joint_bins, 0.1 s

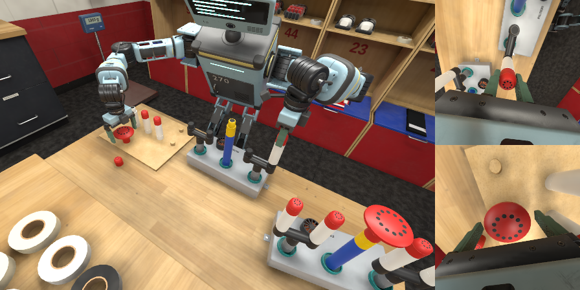R joints 119 49 -91 86 -93 85 -46, 582 -318 63, 0 0 -100, -99 11 0, 110. L joints 145 52 -90 87 103 -107 -60, 545 342 293, 0 0 -100, -99 12 0, 31. Torso joints 306. Base. Camera 1063 332 705, -67 -26 -70, -42 90 7

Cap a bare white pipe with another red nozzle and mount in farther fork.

128 128 128 128 128 128 128 255 127 128 128 129 127 129 129 1 128 128 128 128
